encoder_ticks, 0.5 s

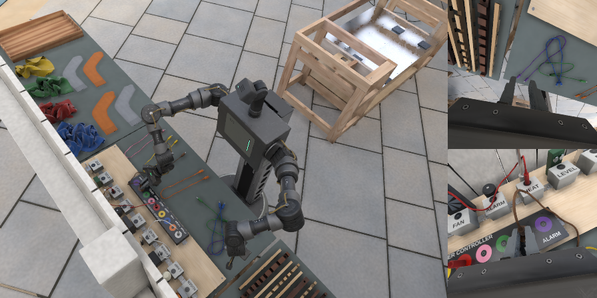R joints 90 19 -123 101 -61 -52 5, 623 -208 75, 70 -16 -69, -23 -97 0, 12. L joints 124 42 -139 91 -80 39 -45, 464 429 242, -33 -6 -94, 17 -98 0, 27. Torso joints 775. Base. Camera 923 640 1745, -41 -38 -83, -77 63 9
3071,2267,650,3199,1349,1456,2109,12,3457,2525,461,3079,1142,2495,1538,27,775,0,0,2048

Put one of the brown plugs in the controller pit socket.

3056,2267,644,3177,1378,1465,2078,0,3454,2521,461,3073,1142,2498,1535,27,775,0,0,2048
